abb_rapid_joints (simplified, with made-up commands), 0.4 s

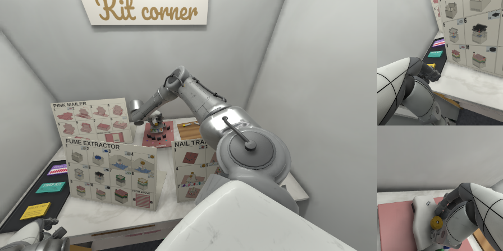R joints 81 52 -115 75 75 -74 140, 713 -479 64, 0 -1 -100, -4 -100 1, 32, tips 15 27 134, 26 75 135, 6 75 135, -11 46 66. L joints 13 9 -34 138 -9 -114 34, 469 134 133, 0 0 -100, -100 0 0, 104, tips 9 10 133, 25 -112 135, 6 -113 135, -11 -113 131. Torso joints 795. Base. Head -53 41. Camera 107 -69 661, 45 -60 -66, -80 -61 0
T_ROB_R: MoveAbsJ [80.8,52.1,-114.7,75.2,75.1,-74.3,140.1], v10, fine, tool0;
T_ROB_R: g_MoveTo 32.1;
T_ROB_R: Set_thumb [14.7,26.5,133.6];
T_ROB_R: Set_index [25.7,75.0,135.0];
T_ROB_R: Set_middle [6.4,74.6,134.8];
T_ROB_R: Set_ring [-11.3,45.7,65.9];
T_ROB_L: MoveAbsJ [12.9,8.9,-33.7,138.3,-9.0,-113.8,33.9], v10, fine, tool0;
T_ROB_L: g_MoveTo 103.7;
T_ROB_L: Set_thumb [8.8,9.9,133.1];
T_ROB_L: Set_index [24.9,-112.5,134.8];
T_ROB_L: Set_middle [6.5,-112.6,135.3];
T_ROB_L: Set_ring [-11.4,-113.3,131.3];
Set_torso [794.8];
Set_base [0.0,0.0,0.0];
Set_head [-52.7,41.3];

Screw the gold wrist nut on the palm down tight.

T_ROB_R: MoveAbsJ [81.6,62.5,-120.0,89.1,51.8,-54.4,124.3], v150, fine, tool0;
T_ROB_R: g_MoveTo 30.8;
T_ROB_R: Set_thumb [14.6,27.3,133.9];
T_ROB_R: Set_index [26.0,75.3,134.8];
T_ROB_R: Set_middle [6.4,73.9,134.7];
T_ROB_R: Set_ring [-10.8,44.1,70.5];
T_ROB_L: MoveAbsJ [13.3,8.8,-33.6,138.6,-8.9,-114.4,33.8], v10, fine, tool0;
Set_torso [792.0];
Set_base [-0.1,0.0,0.0];
Set_head [-52.5,41.3];
